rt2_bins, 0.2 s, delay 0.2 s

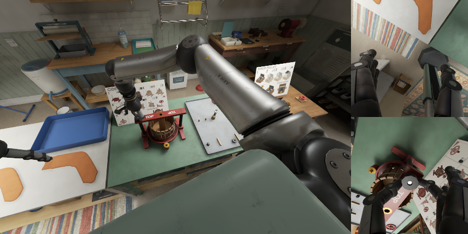R 610 10 1047, 0 0 -100, 89 46 0, 30, tips 0 -24 144, 23 78 145, 0 24 147, -23 78 145. L 406 387 1218, -6 20 -98, 24 -95 -21, 126, tips 0 76 145, 23 -74 147, 0 -74 147, -23 -74 147. Base. Head -24 52. Camera 139 -13 1593, 55 -26 -79, -41 -91 2

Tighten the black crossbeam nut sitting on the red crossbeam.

0 128 128 128 128 128 128 183 128 127 128 128 128 128 128 129 128 128 128 128 128 128 128 128 128 128 0 128 128 128 128 128 128 128 128 128 128 128 128 128 128 128 128 128
